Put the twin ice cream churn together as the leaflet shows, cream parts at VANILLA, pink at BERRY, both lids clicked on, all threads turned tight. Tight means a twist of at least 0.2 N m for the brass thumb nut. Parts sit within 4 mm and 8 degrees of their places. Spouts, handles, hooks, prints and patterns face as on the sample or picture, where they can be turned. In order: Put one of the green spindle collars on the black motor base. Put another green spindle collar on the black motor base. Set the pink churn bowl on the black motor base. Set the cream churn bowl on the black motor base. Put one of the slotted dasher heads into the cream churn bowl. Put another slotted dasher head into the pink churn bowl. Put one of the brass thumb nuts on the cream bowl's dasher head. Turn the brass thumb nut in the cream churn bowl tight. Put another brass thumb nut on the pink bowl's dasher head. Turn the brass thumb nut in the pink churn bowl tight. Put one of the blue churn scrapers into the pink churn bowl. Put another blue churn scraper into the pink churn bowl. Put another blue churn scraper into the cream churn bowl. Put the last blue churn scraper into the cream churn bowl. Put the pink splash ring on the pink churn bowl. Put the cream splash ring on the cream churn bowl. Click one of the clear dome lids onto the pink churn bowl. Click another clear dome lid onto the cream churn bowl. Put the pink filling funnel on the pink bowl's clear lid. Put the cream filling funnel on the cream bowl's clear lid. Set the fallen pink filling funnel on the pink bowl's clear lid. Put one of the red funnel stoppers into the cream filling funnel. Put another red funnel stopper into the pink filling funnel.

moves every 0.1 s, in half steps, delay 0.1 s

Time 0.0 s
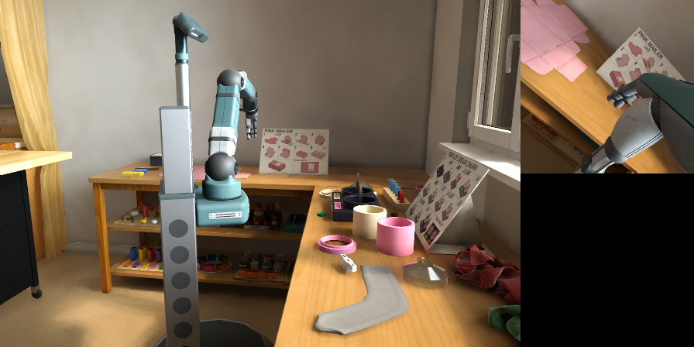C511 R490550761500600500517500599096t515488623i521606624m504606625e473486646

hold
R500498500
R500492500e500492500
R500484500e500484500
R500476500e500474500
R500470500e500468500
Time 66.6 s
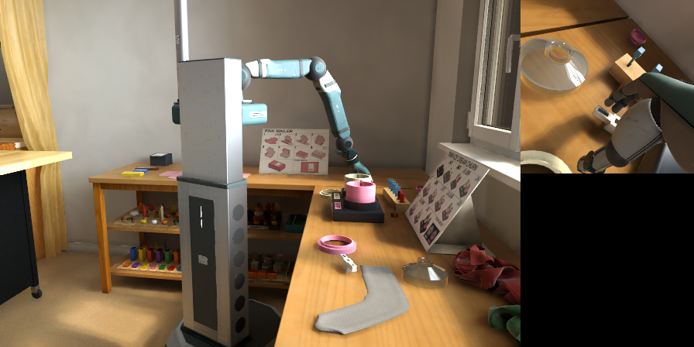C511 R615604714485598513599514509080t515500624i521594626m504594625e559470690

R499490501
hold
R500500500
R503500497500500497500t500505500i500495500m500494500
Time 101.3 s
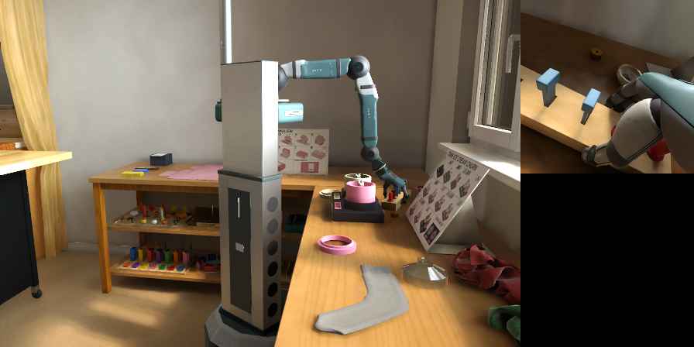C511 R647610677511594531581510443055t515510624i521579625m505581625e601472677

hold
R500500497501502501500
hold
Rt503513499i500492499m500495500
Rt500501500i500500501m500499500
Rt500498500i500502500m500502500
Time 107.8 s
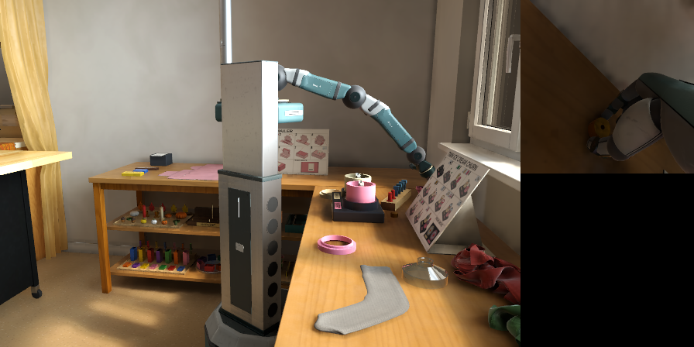C511 R693613671500600500599500486017t515524624i516569625m506544574e600501680

hold
Rt500504500i500495500
Rt500504500i500495500
Rt499500500i500499500
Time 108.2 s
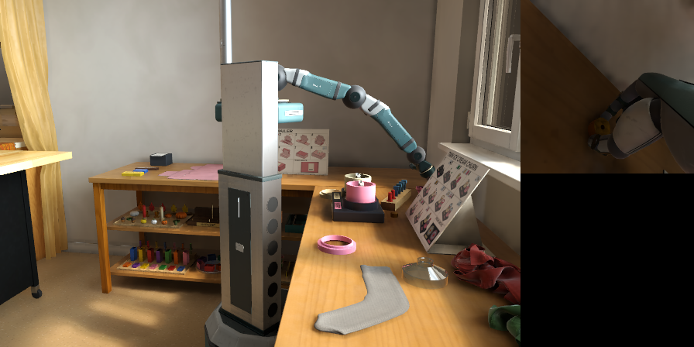C511 R693613671500600500599500486012t515527625i516565626m506544574e600501680

Rt500504499i500495499m500500499
Rt501510497i501491497m500500497
Rt501513496i501487496
R500496500i502488496m500500497
R499478501t501513497i502487496m500500497
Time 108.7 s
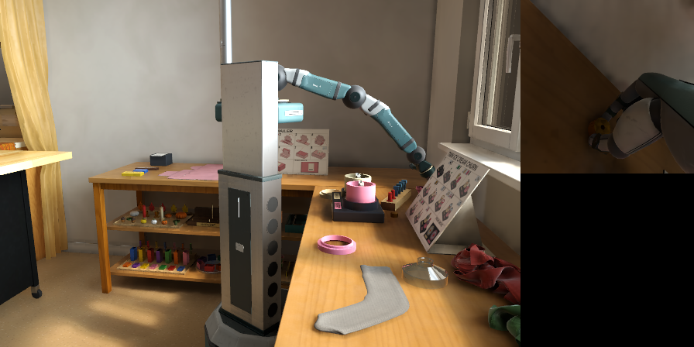C511 R693613671500600500599500486010t515528624i515563625m506544572e600501680

R494454503m500500497
R482432514500498500500m500500497
R469420523m500500497
R455420532500496500500
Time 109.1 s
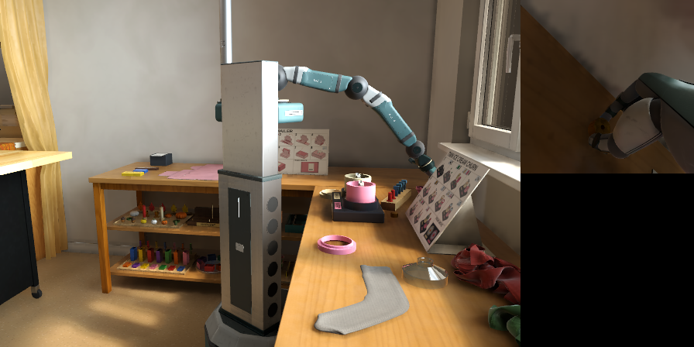C511 R691603673500600500599500487010t515528624i516563625m506544568e602482681

R447426538500494500500m500500497
R440432543500494503500
R437436543500494503500m500500497
R434440546500492503500
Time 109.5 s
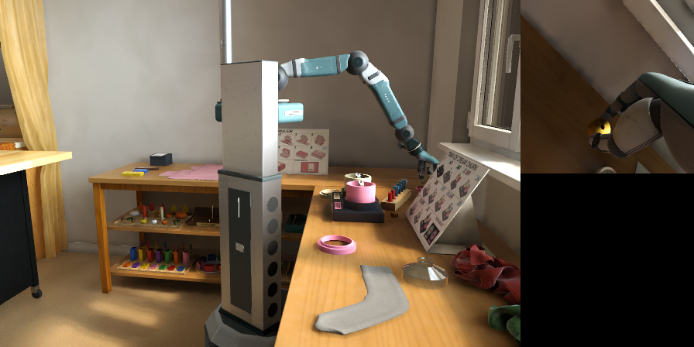C511 R679587681500600500600500491010t515528624i516563625m506544565e600459684

R432444546500492503500
R433446545501494501500
R436448542501494501500
R448456534499494501500
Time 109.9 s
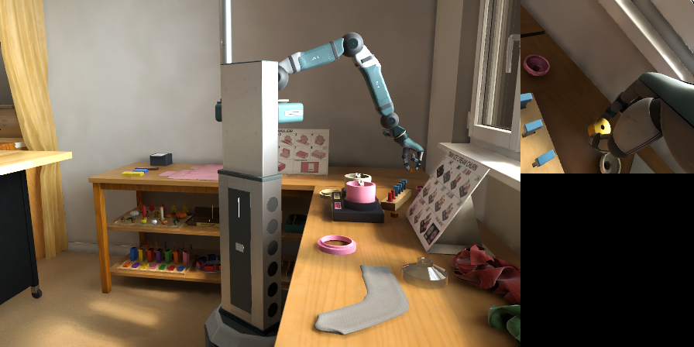C511 R665575690500600500600500496010t515528624i516563625m506544563e594442689

R463468526499494501500
R481484515
hold
hold
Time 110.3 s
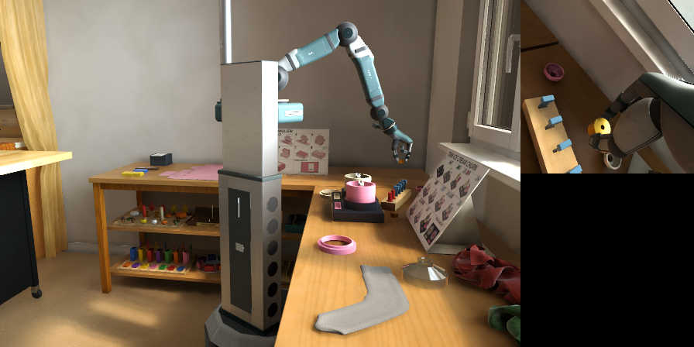C511 R658569694500600500600500499010t515528624i516563625m506544563e591437690

hold
hold
hold
B498500501
B490500504
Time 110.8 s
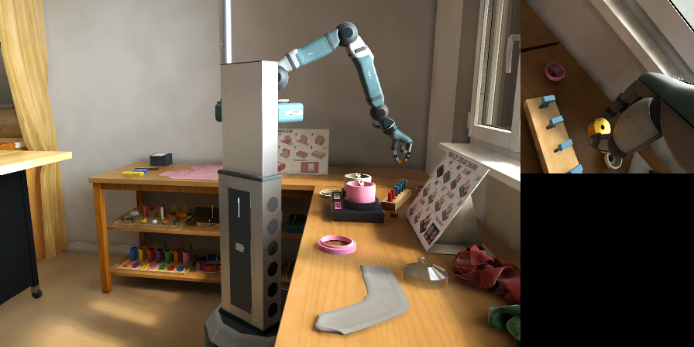C511 R658569694500600500600500499010t515528624i516563625m506544563e591437690

R499498499 B479500508
B467500514
B457499519
B448499522
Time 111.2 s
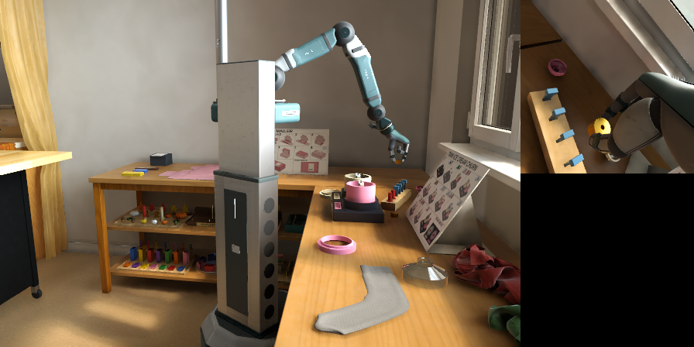C511 R650569691500600500600500502010t515528624i516563625m506544563e582437684

R499498501 B441499523
B436499525
B434498528
B433498528
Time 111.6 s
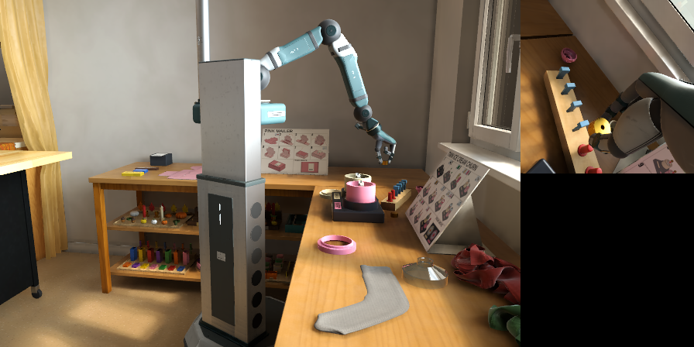C511 R632569682500600500600500509010t515528624i516563625m506544563e563437670

R501500501500500500500 B435498526
B438498524
B444499523
B450499519
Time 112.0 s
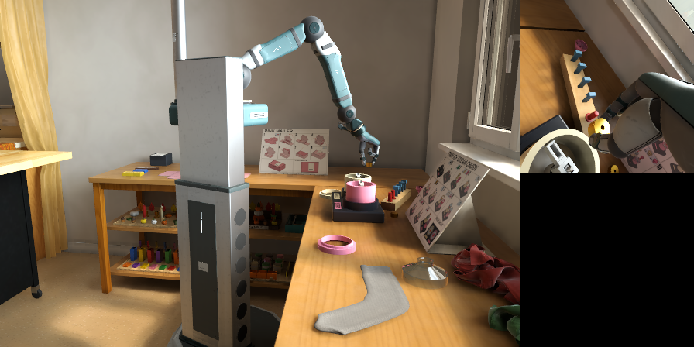C511 R613569672500600500598500517010t515528624i516563625m506544563e546437655

B459499516
R500502500 B470499513
B481500507
R503502503
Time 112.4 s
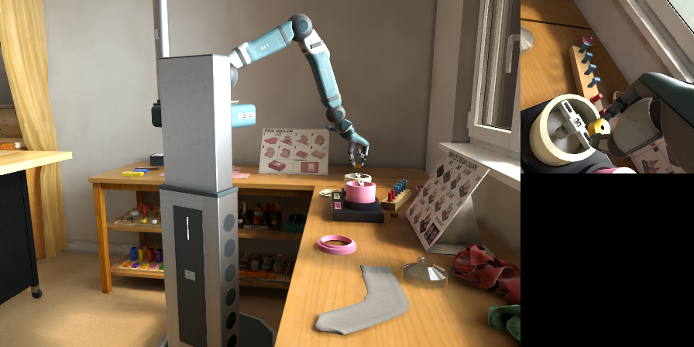C511 R601569665500600500598500522010t515528624i516563625m506544563e537437646

hold
hold
hold
hold
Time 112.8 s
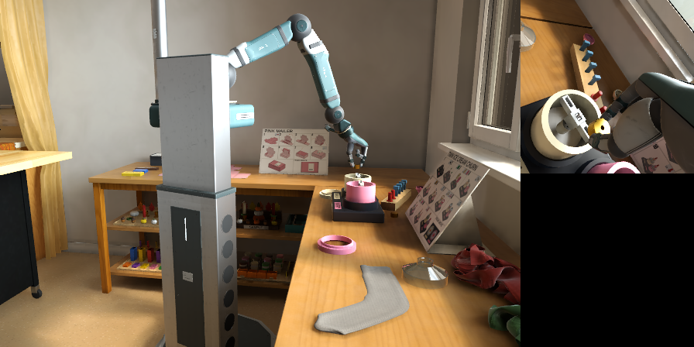C511 R602569665500600500598500522010t515528624i516563625m506544563e537437646

R508502515
R517508532501498501500
R519510536501498501500
R517506529503498500500
